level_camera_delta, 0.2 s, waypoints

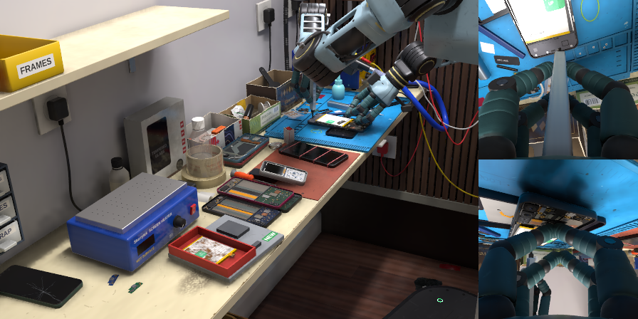R 273 605 1542, -71 70 6, -7 1 -100, 0, tips 17 -9 128, 19 1 126, -19 6 130, -19 -4 129. L 158 564 1621, -5 99 9, -75 2 -66, 7, tips 19 13 131, 19 -10 131, -19 -5 130, -19 5 130. Base. Camera 645, -2 42 91, 100 5 0

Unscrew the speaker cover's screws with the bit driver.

R500510501499500499501t502510496i500487493m500480488r500518489 L511496502500595500493t500484493i499526485m500520488r500480488 B500500500
